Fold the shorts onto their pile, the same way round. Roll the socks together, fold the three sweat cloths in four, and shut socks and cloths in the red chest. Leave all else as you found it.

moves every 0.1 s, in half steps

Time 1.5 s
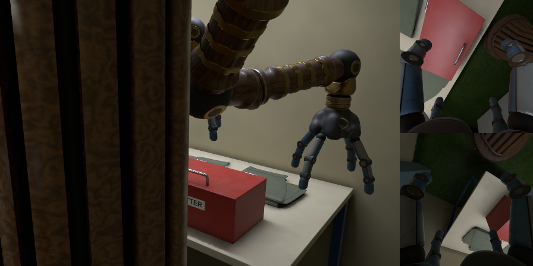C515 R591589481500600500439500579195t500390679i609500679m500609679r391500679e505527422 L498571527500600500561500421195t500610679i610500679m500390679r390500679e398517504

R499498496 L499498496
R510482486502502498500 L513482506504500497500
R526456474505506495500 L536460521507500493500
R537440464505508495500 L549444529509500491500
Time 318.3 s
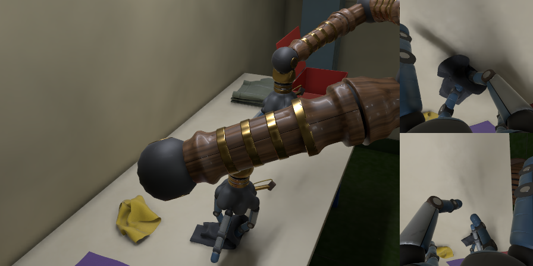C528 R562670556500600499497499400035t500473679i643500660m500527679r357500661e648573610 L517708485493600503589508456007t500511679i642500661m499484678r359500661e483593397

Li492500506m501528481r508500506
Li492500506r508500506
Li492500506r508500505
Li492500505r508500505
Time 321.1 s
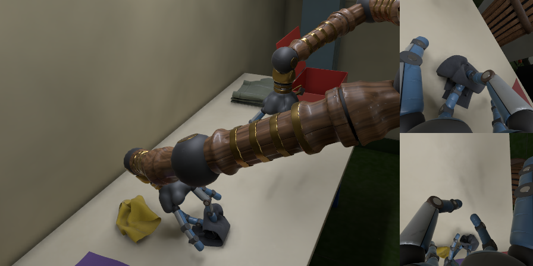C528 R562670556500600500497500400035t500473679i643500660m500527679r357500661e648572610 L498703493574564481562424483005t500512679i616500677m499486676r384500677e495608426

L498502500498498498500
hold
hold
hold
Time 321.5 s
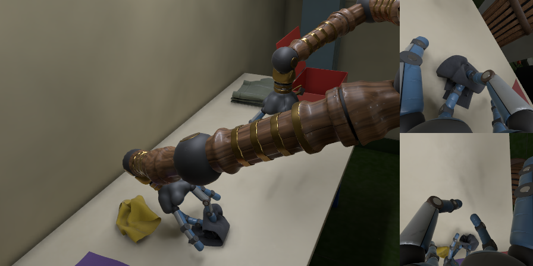C528 R562670556500600499497499400035t500473679i643500660m500527679r357500661e648572610 L498703493574564480562424484005t500512679i616500677m499486676r384500677e496608428

hold
hold
L502498496
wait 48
L502492496t500479486i501500500m501524484r499500499
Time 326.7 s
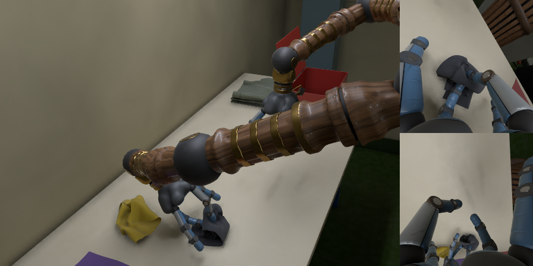C528 R562670556500600499497499400035t500473679i643500660m500527679r357500661e648573610 L498703493574565480563424484005t500512679i616500677m499486676r384500677e496608428

L502484496t500491492i512500494m501512492r489500494
L500482498502500504500t500508499i517500491m501495500r483500491
L496482500504500512500t500514499i522500487m501486503r477500486
L484474500507500522500t500515500i518500487m501485504r481500487e469460465
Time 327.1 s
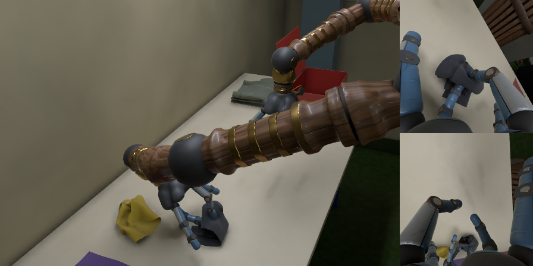C528 R562670556500600499497499400035t500473679i643500660m500527679r357500661e648573610 L498700493571568481566427483017t500519678i632500669m500482676r369500669e493606423

L474466503507500528500t500512500i513500490m501486503r485500489
L480474503507500520500t500504501i505500495m500495501
L494490500i508500493m500499500
Lt500498500i505500496m500502499
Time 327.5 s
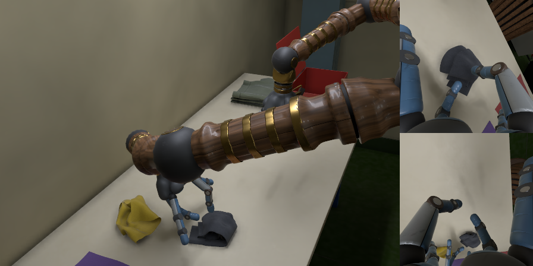C528 R562670556500600499497499400035t500473679i643500660m500527679r357500661e648573610 L493696494560578484575437480038t500529679i641500662m500471679r355500658e487598417

Lm500502500
hold
hold
L506484496502498510500t500503500m500497500
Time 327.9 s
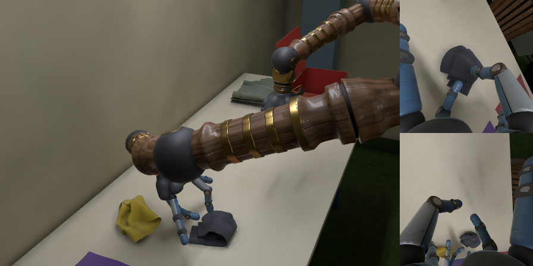C528 R562670556500600499497499400035t500473679i643500660m500527679r357500661e648573610 L493696494561578484575437480035t500528679i646500658m500472679r354500658e487598417

L510472494505498522500t500505500m500495500
L512466494507500526500
L514468494507500524500
L512468496507500524500
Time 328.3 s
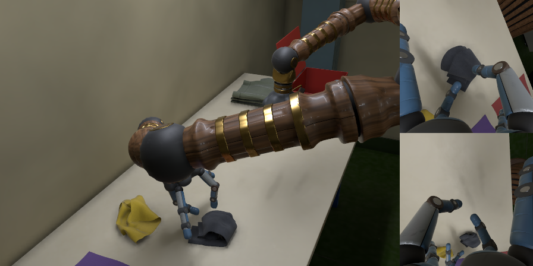C528 R562670556500600499497499400035t500473679i643500660m500527679r357500661e648573610 L495690493546588487585452478045t500532679i646500658m500468679r354500658e483590406

L510468494509502524500e483454472
L506466482509506524500e485454466
L499466468509510522500e487458460
L497466464509514522500
